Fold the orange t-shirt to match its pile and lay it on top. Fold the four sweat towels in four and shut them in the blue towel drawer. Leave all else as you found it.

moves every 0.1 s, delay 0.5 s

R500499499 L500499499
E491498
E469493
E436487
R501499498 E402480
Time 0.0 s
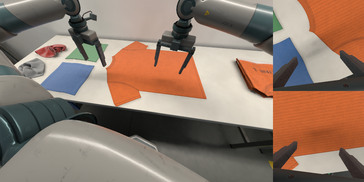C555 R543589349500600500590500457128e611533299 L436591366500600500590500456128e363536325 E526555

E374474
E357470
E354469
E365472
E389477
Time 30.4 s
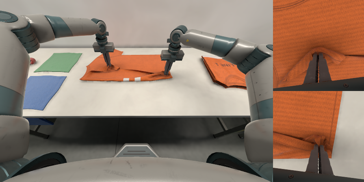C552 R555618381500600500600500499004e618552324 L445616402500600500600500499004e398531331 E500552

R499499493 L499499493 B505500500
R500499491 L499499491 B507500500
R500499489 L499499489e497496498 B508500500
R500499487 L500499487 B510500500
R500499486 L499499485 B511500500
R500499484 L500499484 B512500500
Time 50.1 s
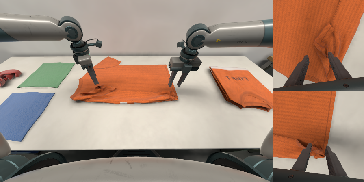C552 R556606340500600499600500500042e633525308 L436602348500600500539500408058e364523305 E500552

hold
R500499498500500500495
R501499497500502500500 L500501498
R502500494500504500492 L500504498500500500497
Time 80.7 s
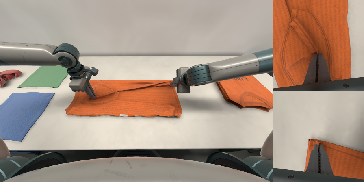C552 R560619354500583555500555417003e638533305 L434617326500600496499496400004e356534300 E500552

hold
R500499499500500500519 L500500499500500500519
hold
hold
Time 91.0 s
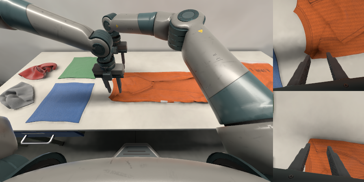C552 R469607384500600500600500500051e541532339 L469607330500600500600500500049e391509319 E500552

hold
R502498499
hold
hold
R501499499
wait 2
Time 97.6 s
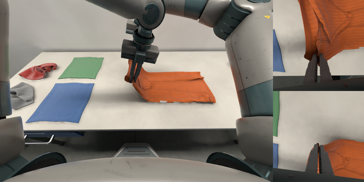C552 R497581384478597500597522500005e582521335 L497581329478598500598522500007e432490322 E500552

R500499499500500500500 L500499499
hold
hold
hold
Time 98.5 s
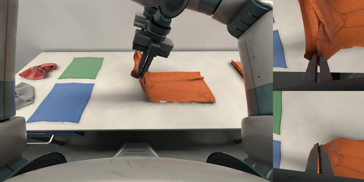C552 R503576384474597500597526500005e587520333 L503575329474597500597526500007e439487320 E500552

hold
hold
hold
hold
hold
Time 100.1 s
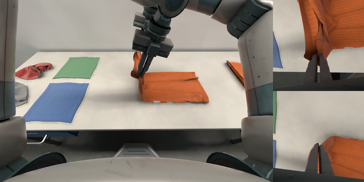C552 R503576384475597500597525500005e588520333 L503575329474597500597526500007e440487320 E500552

B499436500
B500442500
B499450500
B500460500
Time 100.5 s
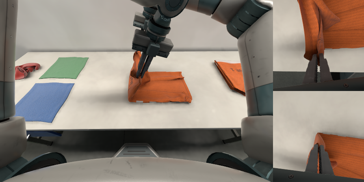C552 R502575384474597500597526500005e587520333 L502575329474597500597526500007e439487320 E500552

B500472500
B500484500
hold
hold
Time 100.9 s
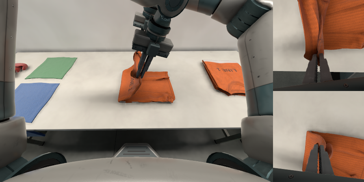C552 R502575384474597500597526500005e586520333 L502575329473596500596527500007e438487320 E500552

hold
hold
hold
hold
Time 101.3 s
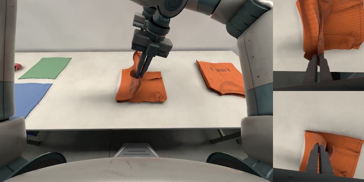C552 R501576384474597500597526500005e586520333 L502575329474596500596526500007e437487320 E500552

hold
R499499499
hold
hold
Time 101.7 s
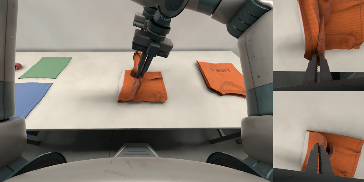C552 R502576384474597500597526500005e587520333 L502575329474597500597526500007e439487320 E500552

hold
R503504499500500501500 L503504499500500501500
R508510500500500502500 L508511499500500502500
R515520500500500504500 L515521500500500504500
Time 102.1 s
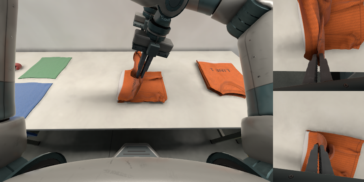C552 R502576384474597500597526500005e587520333 L502575329474597500597526500007e439487320 E500552

R521528501500500506500 L522529500500500506500
R525534502500500508500 L525534500500500507500
R525537501500499508500 L526537499500499507500
R524538501501499508500 L524539499500499507500
R522539501501500507500 L522540499500500507500e547527506
R521540501500500507500 L521540499501500507500
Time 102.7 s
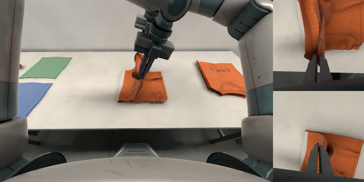C552 R505579385472596500596528500005e593524333 L505579329471596500596529500007e446490322 E500552

R521540500500500506500e525531492 L521540498501500506500
R521541500500500506500e524531491 L520541498501500506500
R519540500500500506500e522529491 L518541497500500506500e536540507
R515536500500500505500 L515535498500500505500e527543510
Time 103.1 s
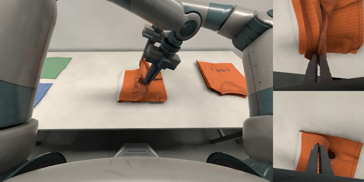C552 R513591385464593500593536501005e604534331 L513591329464593499593536501007e460498325 E500552

R511528500500500504500 L511528498e519538509
R506517500 L506517498e511524506
R503508499 Le506513502
hold
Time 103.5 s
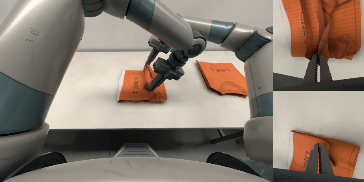C552 R519604386457590500590543501005e611544328 L520604329457590500590543501007e474507326 E500552

L500500499
hold
L500499500500500500500
L499499499
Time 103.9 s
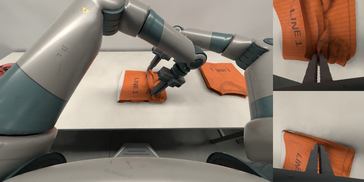C552 R523613386453588499588547501005e615549326 L523613329453588499588547501007e478516328 E500552

hold
hold
hold
hold
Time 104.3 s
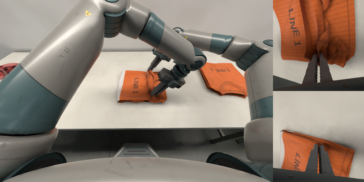C552 R523613386453588499588547501005e615549326 L524613329454589500589546501007e478516328 E500552

hold
hold
R500505499 L503504499
R502510499 L505507499
R502511499 L505508499
L503505499
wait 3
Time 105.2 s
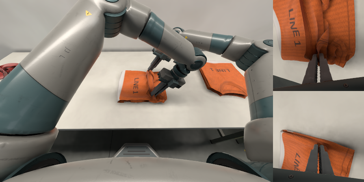C552 R523614386453588499588547501005e615550326 L524614329453588500588547501007e479517328 E500552

hold
R499500499500500500525 L500499499500500500523
hold
R499499499 L499499499
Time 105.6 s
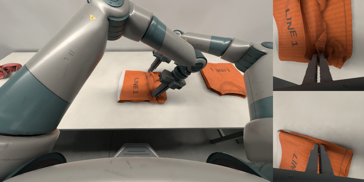C552 R524616386453588499588547501005e615551326 L525615329453588500588547501007e480518328 E500552

hold
hold
hold
hold
hold
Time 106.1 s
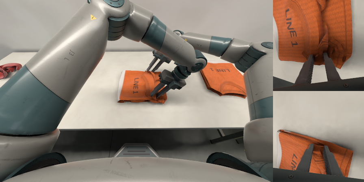C552 R524616386453588499588547501030e615551326 L525615329453588500588547501030e480518328 E500552

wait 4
R503490499501500498500 L503493499500500499500
R507480499501501496503 L507485499500500497500
R509470499500502494500 L510475499500500495500
R510466499499504492509 L509468499501500493500
R507467498497508491500 L503463498501500492500
R504470497496513490511 L495462496500500490500
R501474494495516489500 L484461494500500489500
R499477492494518489509 L474461491500500488500e445470502
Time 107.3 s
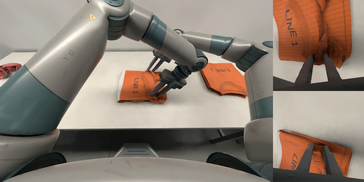C552 R525613386455589500589545500033e616548326 L526613329454589499589546500030e479516327 E500552

R499481490494519488500 L464463489500500488500e437469500
R499485489494519488509 L458466487500500489500
R499489488495519489500e483476504 L455472487499500489500
R498493488495519489505 L454478488499500489500
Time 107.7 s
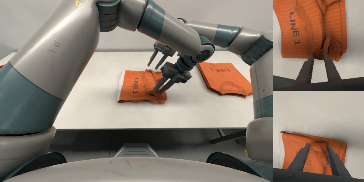C552 R528604386464593501593536491053e613539327 L527602328463593500593537501030e471509327 E500552

R497496487497519490500 L454483490499500491500
R495498486498520490505 L454487491499500493500
R493499485500520490500 L454490491500500495500
R492500484500521490505 L454492491500500496500
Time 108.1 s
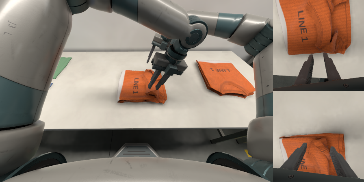C552 R528598383476597501592523470071e609531328 L517591325475597501597525501030e451499327 E500552

R490500482501521490500 L452493492500500496500
R488501481501521491505 L450493493500500496500
R486501480501520491500 L449494494499500496500e438505484
R484501480500520491505 L449494494499500496500
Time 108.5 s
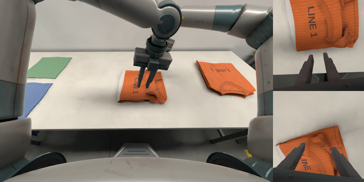C552 R527597379487599502586512450081e604525328 L503586323485599500599515500030e430496326 E500552

R483501479500520490500e466483506 L449495494499500496500
R483501479500520490505 L448495494500500496500
R482502478500520490500 L448496495500500496500
R482503478500521491504 L448497495500500496500
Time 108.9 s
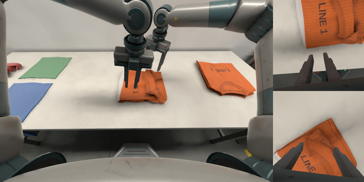C552 R524597374498600504573504432091e598519329 L489584321490599501599510500030e411497322 E500552

R482503478501521491500 L449498496500500496500
R483504479501520490500 L449498496500500497506
R483507480503519489500 L450499497500500498500e447521465
R482510481504519489503 L450500497500500499506e452521465
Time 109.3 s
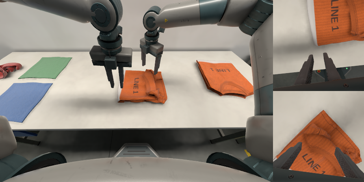C552 R519598368509600504557498418101e588514331 L473582319495600500600505500030e391499314 E500552

R482516481505518488500 L450502498e456522465
R481522481506518488500 L451503498500500500505e459524465
R481525482506517489500 L453504499
R482526484506515490500 L457504499500500501503
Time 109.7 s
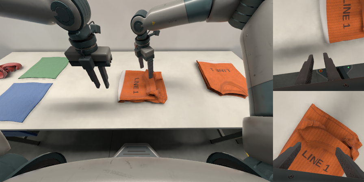C552 R514599362520598501537493407105e576511333 L457582318500600500600500500036e372506304 E500552

R484523486505513492500 L464504499
R488519489504510493500 L472503499
R492512492 L483502499
hold
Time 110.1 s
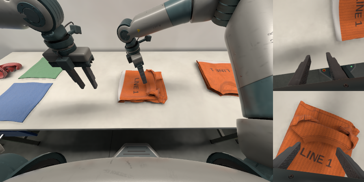C552 R508605356533595501517495402108e561511334 L441583318501600500600499500047e358513292 E500552

hold
R501500499500501500500 L500499499
hold
hold
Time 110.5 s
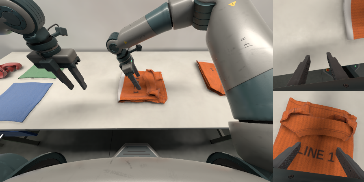C552 R503612352541591501503499400108e550515335 L430584318501600500600499500050e351519285 E500552

hold
hold
R502499499 L502499499
L503499499
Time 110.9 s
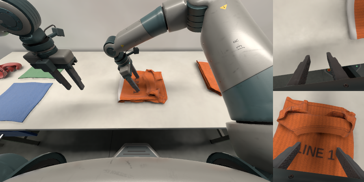C552 R502613351543591500501500400108e549515335 L428584318500600500600500500050e351519285 E500552

hold
hold
hold
hold
R504504499
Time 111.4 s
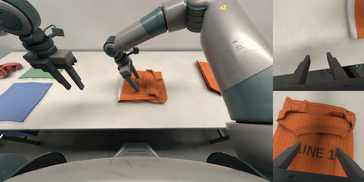C552 R502613351543590500500500400108e549515335 L428584318500600500600500500050e351519285 E500552

R507508499
R512512499
R516512499
R522509499500500502500e519501502
R527505499500500503500
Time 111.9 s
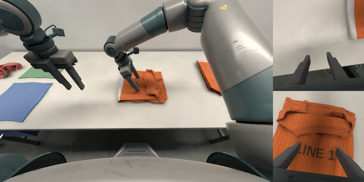C552 R503613352543590500500500400108e549515335 L429584318500600500600500500050e351519285 E500552

R530501499500500505500
R531498499500500505500
R530495499500500507500
R528492499500500509500
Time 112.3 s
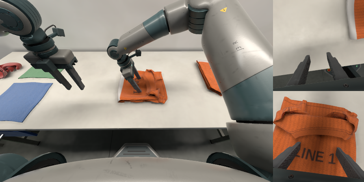C552 R507617351542591500500500400108e552517336 L429584318500600500600500500050e351519285 E500552

R526490499500500510500
R524488499500500511500
R523489499500500511500
R522490500500500511500
